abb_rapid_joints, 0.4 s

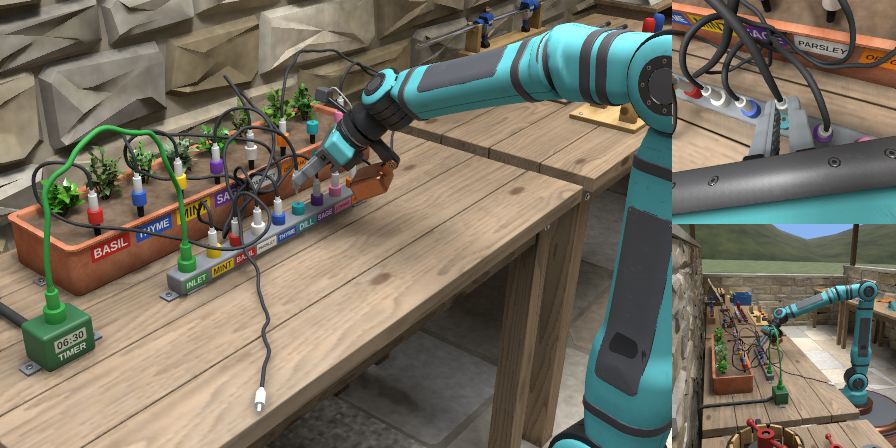R joints 9 -5 118 47 40 108, 699 7 906, 60 39 -70, 54 -84 0, 10. Camera -297 969 1527, 61 -65 -46, -72 -69 1
MoveAbsJ [8.8,-5.1,118.4,47.3,40.0,108.3], vmax, fine, tool0;
g_MoveTo 10.2;

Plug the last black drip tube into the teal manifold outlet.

MoveAbsJ [8.5,-5.5,119.9,48.2,39.1,107.3], vmax, fine, tool0;
g_MoveTo 0.0;
